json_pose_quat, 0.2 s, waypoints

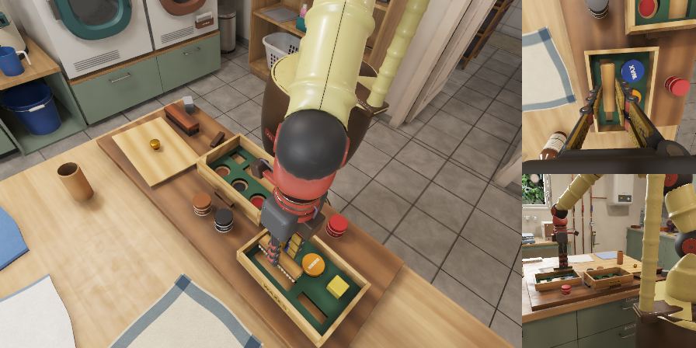R 494 445 996, -1 0 -100, -98 -18 1, 25. Camera 693 616 1505, -40 -52 -76, -84 53 8
{"arm": {"position": [0.494, 0.445, 0.996], "rotation": [0.005, 0.767, -0.642, -0.002], "gripper": 0.025}}

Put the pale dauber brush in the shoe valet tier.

{"arm": {"position": [0.498, 0.443, 0.969], "rotation": [0.000, 0.770, -0.638, 0.002], "gripper": 0.016}}
